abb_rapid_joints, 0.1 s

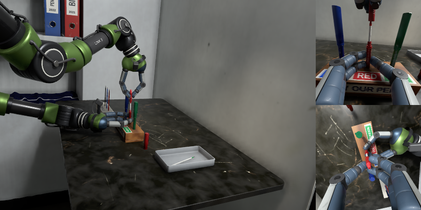R joints -46 42 68 -29 -87 -135, 565 206 917, -6 -4 -100, -100 8 5, 0, tips 0 -9 145, 12 9 147, -12 4 145. L joints 6 -16 91 106 -43 -23, 560 197 814, 100 9 0, 9 -100 -1, 4, tips 0 10 145, 12 -11 146, -12 -10 146. Torso joints 570. Base. Camera 347 -709 1161, 33 90 -29, 94 -31 9
T_ROB_R: MoveAbsJ [-45.9,42.1,68.4,-29.1,-86.8,-135.2], vmax, fine, tool0;
T_ROB_R: g_MoveTo 0.0;
T_ROB_R: Set_thumb [0.0,-9.4,145.1];
T_ROB_R: Set_index [11.5,9.5,146.7];
T_ROB_R: Set_middle [-11.5,3.5,144.6];
T_ROB_L: MoveAbsJ [6.1,-16.2,90.8,106.4,-43.3,-23.0], vmax, fine, tool0;
T_ROB_L: g_MoveTo 4.0;
T_ROB_L: Set_thumb [0.0,10.5,144.9];
T_ROB_L: Set_index [11.5,-11.0,146.5];
T_ROB_L: Set_middle [-11.5,-10.3,145.6];
Set_torso [570.3];
Set_base [0.0,0.0,0.0];

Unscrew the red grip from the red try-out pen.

T_ROB_R: MoveAbsJ [-46.2,44.3,67.5,-32.0,-91.6,-129.6], vmax, fine, tool0;
T_ROB_R: Set_thumb [0.0,-6.3,143.7];
T_ROB_R: Set_index [11.5,3.8,144.9];
T_ROB_R: Set_middle [-11.5,4.1,145.4];
T_ROB_L: MoveAbsJ [6.3,-16.0,89.9,107.5,-43.8,-23.7], vmax, fine, tool0;
T_ROB_L: g_MoveTo 0.0;
T_ROB_L: Set_thumb [0.0,-3.2,139.1];
T_ROB_L: Set_index [11.5,1.0,141.5];
T_ROB_L: Set_middle [-11.5,3.6,139.2];
Set_base [0.0,-0.2,0.0];
